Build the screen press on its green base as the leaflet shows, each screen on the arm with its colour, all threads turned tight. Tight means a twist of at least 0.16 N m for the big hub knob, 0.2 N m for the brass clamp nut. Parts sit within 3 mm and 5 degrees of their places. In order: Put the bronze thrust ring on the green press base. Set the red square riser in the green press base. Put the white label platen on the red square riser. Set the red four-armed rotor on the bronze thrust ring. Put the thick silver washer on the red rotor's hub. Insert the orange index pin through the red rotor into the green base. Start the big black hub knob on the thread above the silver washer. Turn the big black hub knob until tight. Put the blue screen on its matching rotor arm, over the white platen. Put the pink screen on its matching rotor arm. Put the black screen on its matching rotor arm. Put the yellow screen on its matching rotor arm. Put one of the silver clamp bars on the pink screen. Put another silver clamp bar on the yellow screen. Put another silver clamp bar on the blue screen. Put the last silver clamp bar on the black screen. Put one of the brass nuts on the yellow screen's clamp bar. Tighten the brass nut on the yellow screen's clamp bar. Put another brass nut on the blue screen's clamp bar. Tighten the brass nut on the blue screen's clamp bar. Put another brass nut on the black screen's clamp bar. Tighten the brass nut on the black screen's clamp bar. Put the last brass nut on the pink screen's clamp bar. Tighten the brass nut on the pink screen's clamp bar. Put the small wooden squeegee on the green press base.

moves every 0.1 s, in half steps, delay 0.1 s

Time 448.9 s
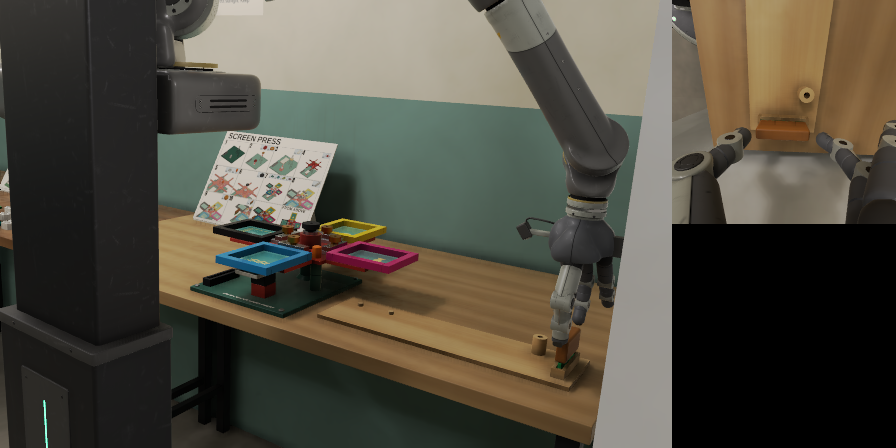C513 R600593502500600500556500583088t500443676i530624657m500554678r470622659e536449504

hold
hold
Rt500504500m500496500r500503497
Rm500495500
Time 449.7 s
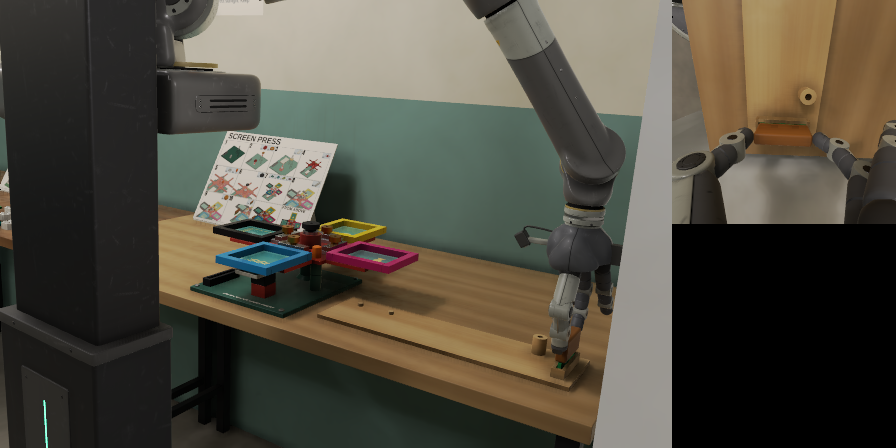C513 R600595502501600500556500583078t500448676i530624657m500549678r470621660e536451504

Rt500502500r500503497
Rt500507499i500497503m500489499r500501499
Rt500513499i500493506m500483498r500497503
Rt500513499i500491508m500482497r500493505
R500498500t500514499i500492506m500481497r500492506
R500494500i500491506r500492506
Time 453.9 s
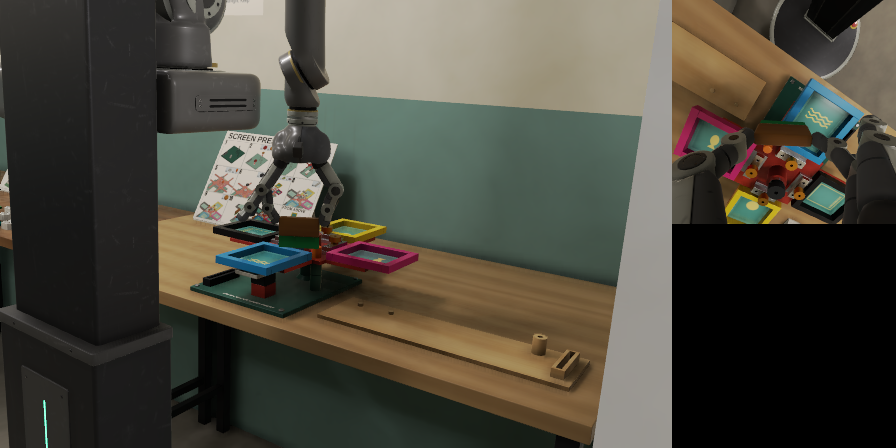C513 R483567570500600499400500503074t500449676i530606672m500547678r470602674e477402550

R410488555500454500500
R408490556500454500500
R406492556501452502500
R411502553501452502500
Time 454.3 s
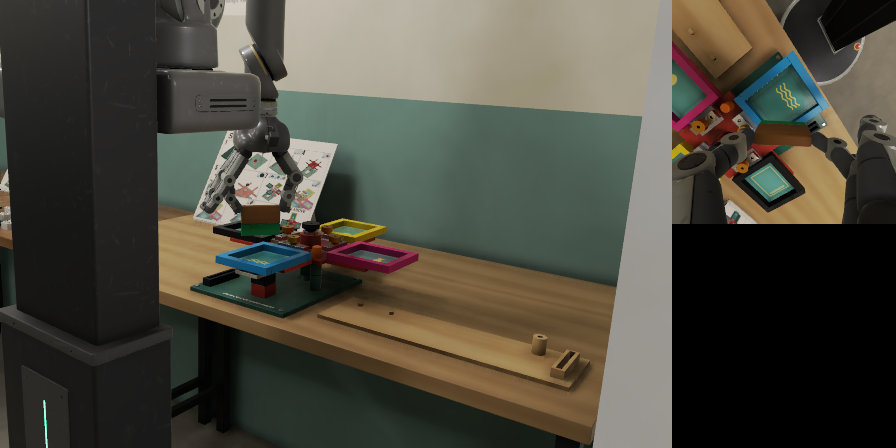C513 R463565582501600499406500466074t500449676i530606672m500547678r470602674e465401555

R424530547500452500500
R436560537500452500500
R461582524501454502500
R488590508502458501500
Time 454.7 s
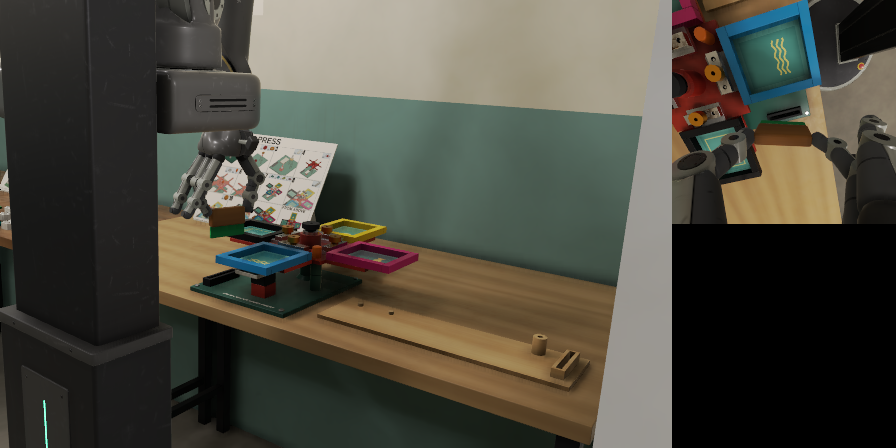C513 R445571592501600498425499434074t500449676i530606672m500547678r470602674e456408565

R500576500502470501500
R501552498502482499500
R502526499
hold
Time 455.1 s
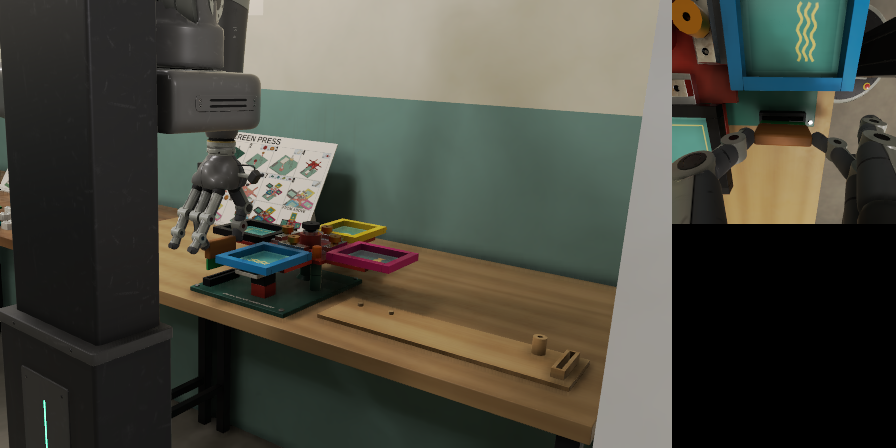C513 R443588594501600499443499418074t500449676i530606672m500547678r470602674e450421577

R502498499
hold
R499500498
R500502494505500494500
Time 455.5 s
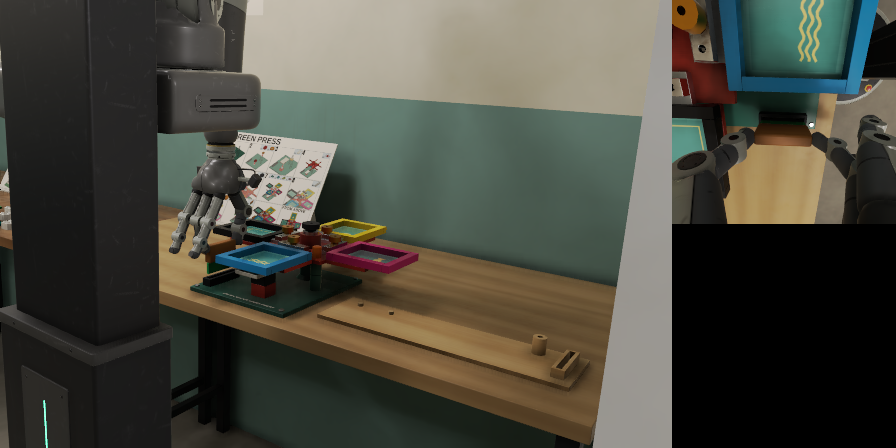C513 R444589593501600499443500418074t500449676i530606672m500547678r470602674e449422577

R500502492512498490500
R496500493514498490500
R496500495514500490500e382510488
R502502499510500493500
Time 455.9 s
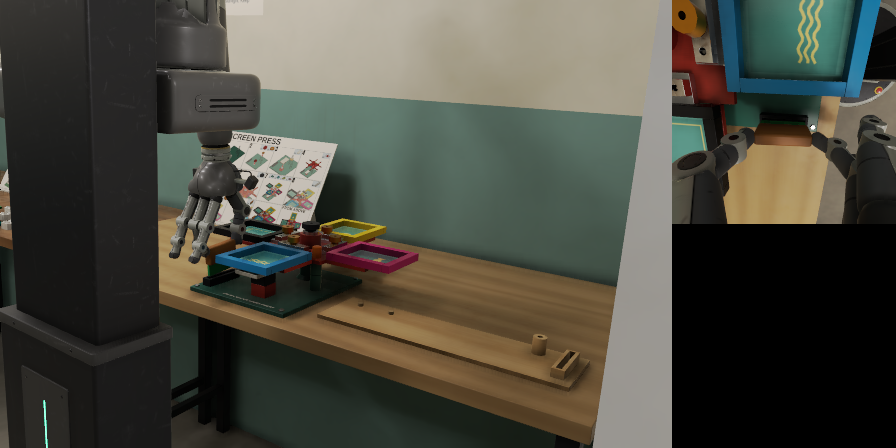C513 R443589592506600506444508417074t500449676i530606672m500547678r470602674e430422577

R504506499
R501510498
R497510497
R494506493498500501500
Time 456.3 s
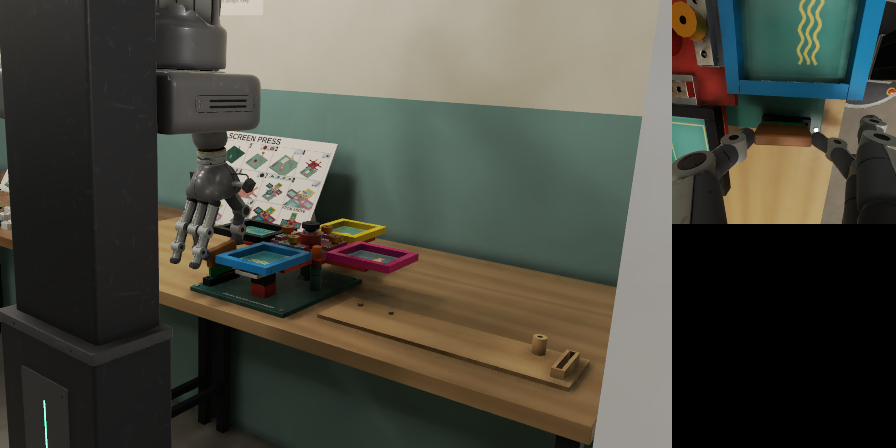C513 R444590592509599510444513418074t500449676i530606672m500547678r470602674e420425576

R497506497495500504500
R503506503490500507500
R508508506488500508500
R508508506492500507500
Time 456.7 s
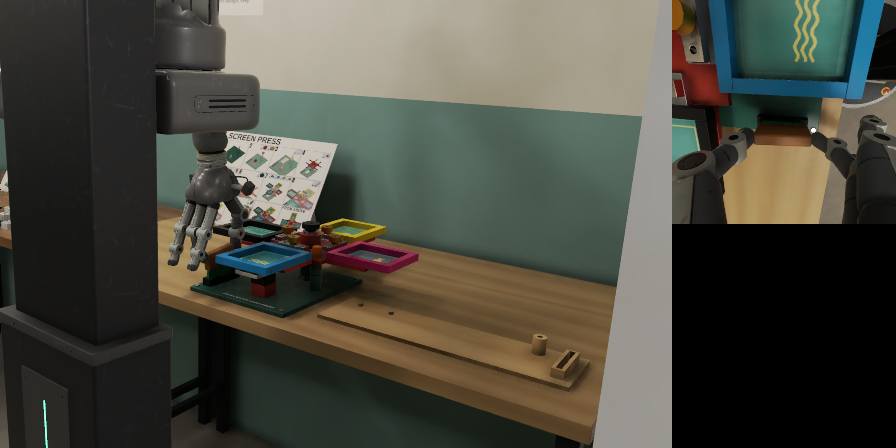C513 R443592592506600506444509418074t500449676i530606672m500546678r470602674e427425578

R504508505493500506500
R501508504495500506500
R506510505495500504500
R503510503497500503500
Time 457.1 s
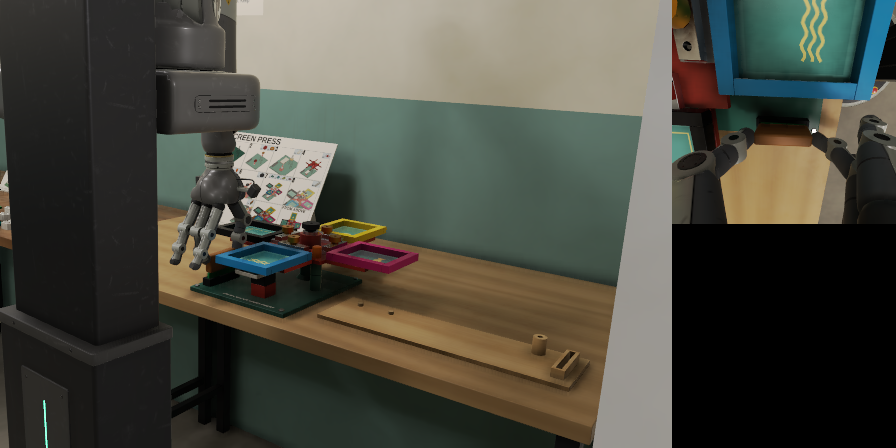C513 R444594593502600501444502417074t500449676i530606672m500547678r470602674e442427580

R501506502499500502500
hold
hold
R500500500
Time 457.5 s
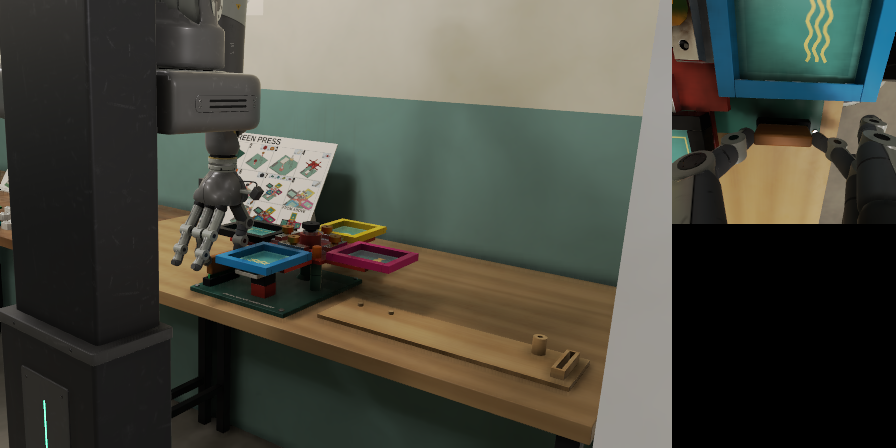C513 R445595593501600499444499417074t500449676i530606672m500546678r470602674e447428581

hold
hold
hold
R500500500
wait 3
Rt500510499i500502499m500485498r500499500
Rt500503500i500501500m500495500
Rt500499500m500501500r500501500
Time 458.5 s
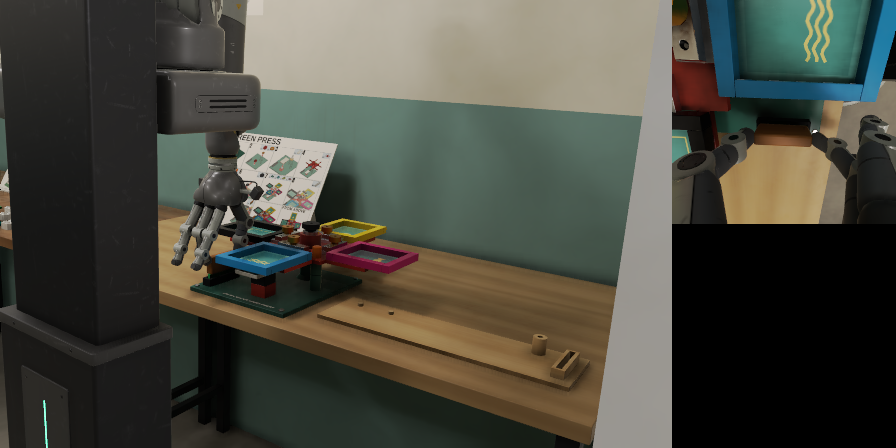C513 R445595593501600499444499417075t500449676i530607671m500547678r470601674e447428581

Rt500498500i500499501m500502500
Rt500497500m500503500
Rt500496500m500504500
Rt500495500i500510493m500505500r500508495
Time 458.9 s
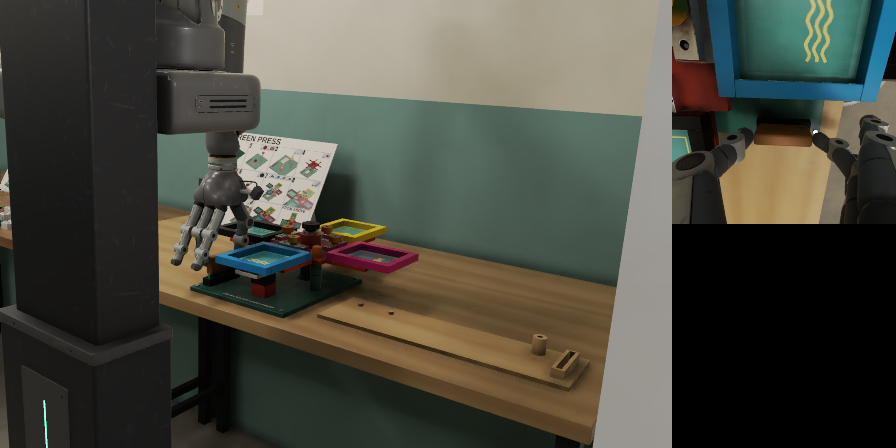C513 R445595593501600499444499417080t500446676i530605672m500550678r470602674e447428581

Rt500498500r500513491
R500494500i500509493
R500470500i500508494r500513489
R500440500i500509493r500513489
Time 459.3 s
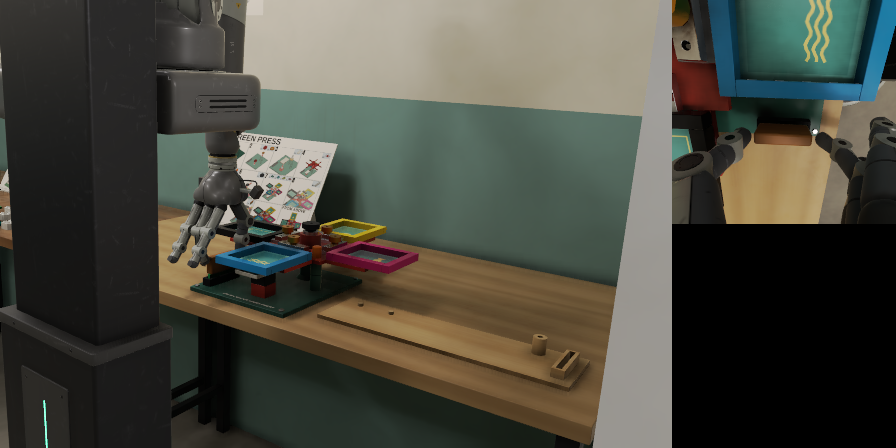C513 R444594593501600499444499417087t500443676i530615665m500554678r470611668e447427581

R499416498i500508493
R495404497
R491402496i500504496r500507494
R486402496
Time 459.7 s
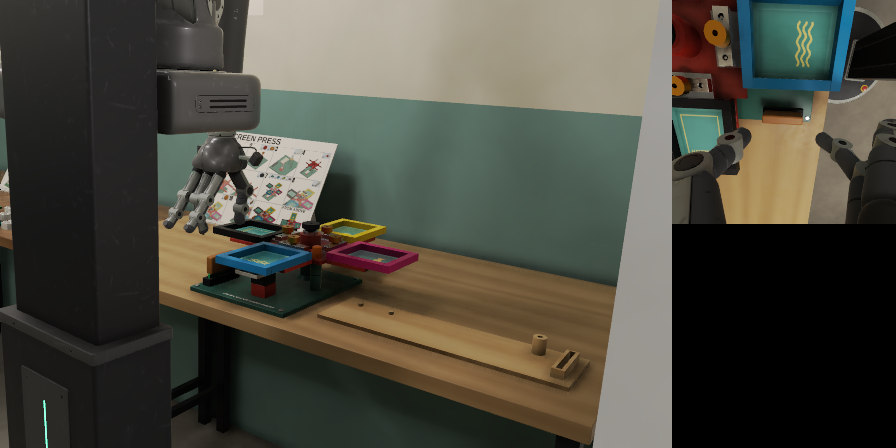C513 R444575593501600499444500417087t500443676i530621661m500554678r470619662e454413570

R484402496
R486406496
R488426495
R491448496
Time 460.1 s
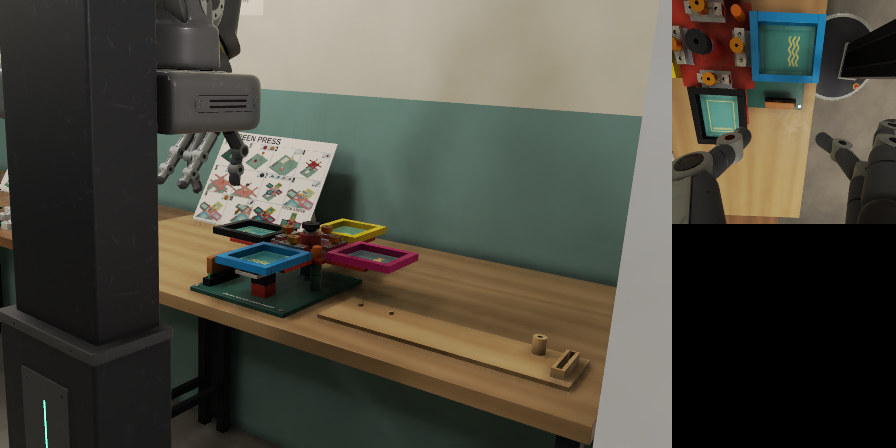C513 R441554592501600500444500417087t500443676i530621660m500554678r470624657e459398553

R496472499
R498492501
hold
hold
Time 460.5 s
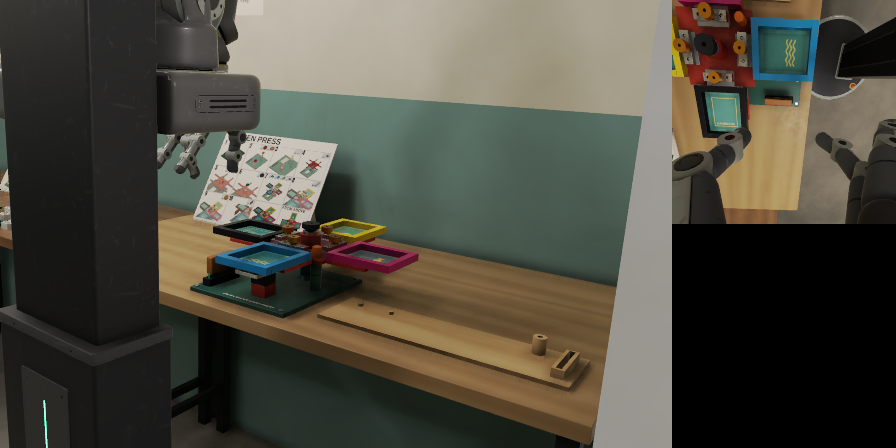C513 R440549592501600499444500417087t500443676i530621660m500554678r470624657e459394547

hold
hold
hold
hold
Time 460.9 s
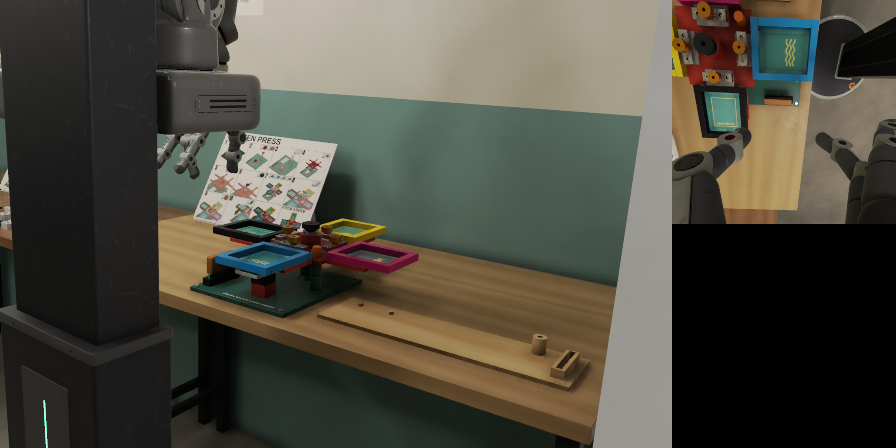C513 R440549592501600499444500417087t500443676i530621660m500554678r470624657e460394547

hold
hold
hold
hold
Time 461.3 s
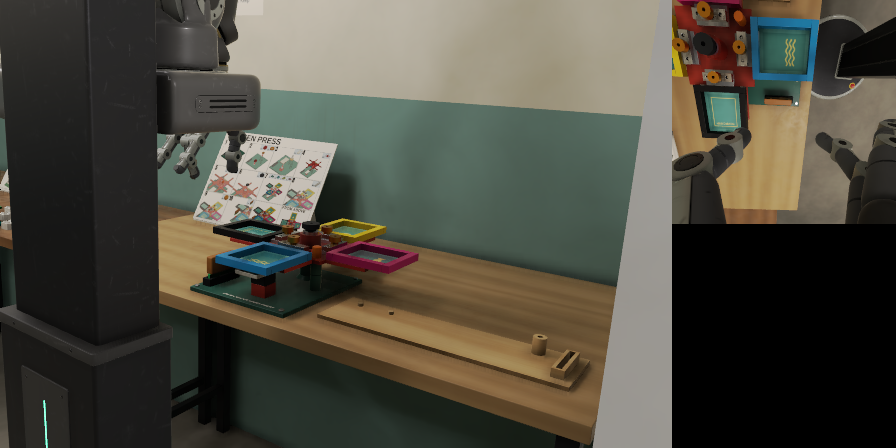C513 R440549592501600499444500417087t500443676i530621660m500554678r470624657e460394547

done
